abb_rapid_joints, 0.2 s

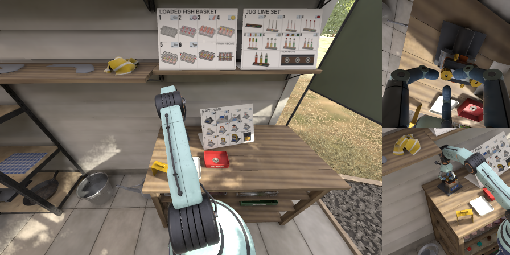R joints 80 53 58 10 68 99, 103 -648 139, 0 0 -100, -100 3 0, 32, tips 0 -24 132, 21 11 132, -20 13 132. Torso joints 256. Base. Head -90 38. Camera -26 123 718, 0 -79 -61, -100 0 0
MoveAbsJ [79.7,52.8,57.8,9.6,68.0,98.7], vmax, fine, tool0;
g_MoveTo 31.7;
Set_thumb [0.0,-23.9,132.2];
Set_index [21.3,10.6,132.0];
Set_middle [-20.0,13.1,132.2];
Set_torso [256.1];
Set_base [0.0,0.0,0.0];
Set_head [-89.8,37.5];

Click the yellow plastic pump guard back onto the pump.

MoveAbsJ [79.5,49.5,62.2,9.6,67.0,93.6], vmax, fine, tool0;
g_MoveTo 32.3;
Set_thumb [0.0,-23.5,132.3];
Set_index [21.6,11.5,131.9];
Set_middle [-20.7,12.4,132.1];
Set_base [0.1,0.0,0.0];
